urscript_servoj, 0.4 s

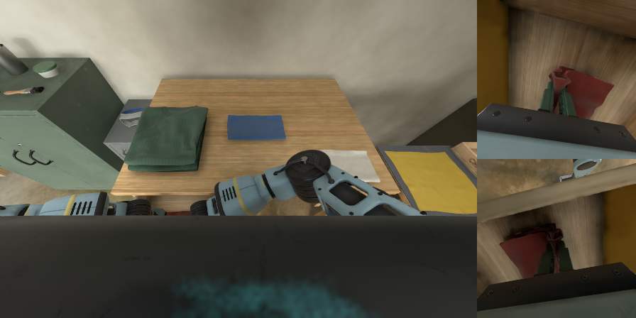R joints 82 -10 -119 84 67 -65 15, 243 102 674, -10 0 -100, -100 -1 10, 10. L joints 72 60 -109 118 48 -59 -17, 244 290 672, -11 -1 -99, 99 1 -11, 11. Torso joints 452. Base. Head 0 57. Camera 156 0 1354, 54 0 -84, 0 -100 0
servoj([1.4251, -0.1736, -2.0837, 1.4651, 1.1685, -1.1262, 0.2576]) # right
rq_move(232) # right
servoj([1.2568, 1.0512, -1.9061, 2.0577, 0.8419, -1.0293, -0.2979]) # left
rq_move(230) # left
set_torso([0.452])
set_base([0.000, 0.000, 0.0000])
set_head([0.0007, 1.0011])

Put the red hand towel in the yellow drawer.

servoj([1.4165, -0.1767, -2.0880, 1.4691, 1.1630, -1.1281, 0.2667]) # right
rq_move(255) # right
servoj([1.2441, 1.0519, -1.9108, 2.0585, 0.8315, -1.0258, -0.2915]) # left
rq_move(255) # left
set_base([0.000, 0.000, 0.0001])
